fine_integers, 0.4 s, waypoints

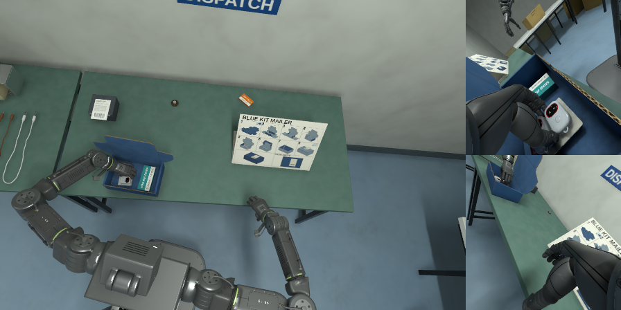R 417 -331 954, 3 2 -100, 74 67 4, 75, tips 13 -5 104, 18 83 105, 3 83 105, -10 84 102, -23 81 90. L 431 288 830, 0 0 -100, -13 99 0, 33, tips 13 -12 105, 17 -59 105, 3 -56 106, -11 -59 102, -23 -52 92. Base. Camera 128 -152 2227, 38 -1 -93, 26 -96 12
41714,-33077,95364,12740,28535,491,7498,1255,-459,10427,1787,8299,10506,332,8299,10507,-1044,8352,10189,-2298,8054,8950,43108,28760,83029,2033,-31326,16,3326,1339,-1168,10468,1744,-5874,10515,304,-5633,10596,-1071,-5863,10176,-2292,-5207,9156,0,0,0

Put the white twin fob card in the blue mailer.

41683,-33041,95389,12739,28535,489,7546,1253,-460,10424,1781,8315,10489,340,8246,10486,-1040,8368,10186,-2375,8338,8801,43087,28979,81839,2011,-31320,18,6903,1273,396,10435,1744,-8258,10488,347,-8037,10521,-1073,-8159,10200,-2414,-8023,8938,-80,36,14
